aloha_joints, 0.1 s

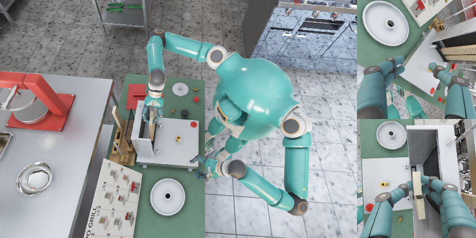R joints 66 81 -42 124 83 -73 103, 465 -223 287, 38 25 -89, 72 -69 11, 9, tips 0 -13 145, 12 14 146, -12 14 146. L joints 47 55 -32 129 -115 71 -20, 429 88 223, 34 -54 -77, -8 -83 55, 50, tips 0 34 146, 12 -33 147, -12 -33 147. Torso joints 468. Base. Camera 690 204 1174, -33 -35 -88, -78 62 5
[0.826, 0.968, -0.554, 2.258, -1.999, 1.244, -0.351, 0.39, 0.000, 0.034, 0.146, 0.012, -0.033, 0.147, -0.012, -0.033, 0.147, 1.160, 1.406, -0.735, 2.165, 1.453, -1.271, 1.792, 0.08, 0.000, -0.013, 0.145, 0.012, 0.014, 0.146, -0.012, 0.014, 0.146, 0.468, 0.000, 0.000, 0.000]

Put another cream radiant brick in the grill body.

[0.825, 0.968, -0.554, 2.258, -1.999, 1.244, -0.351, 0.40, 0.000, 0.034, 0.146, 0.012, -0.033, 0.147, -0.012, -0.033, 0.147, 1.153, 1.404, -0.738, 2.168, 1.443, -1.267, 1.794, 0.00, 0.000, 0.015, 0.129, 0.012, -0.010, 0.135, -0.012, -0.009, 0.134, 0.468, 0.000, 0.000, 0.000]
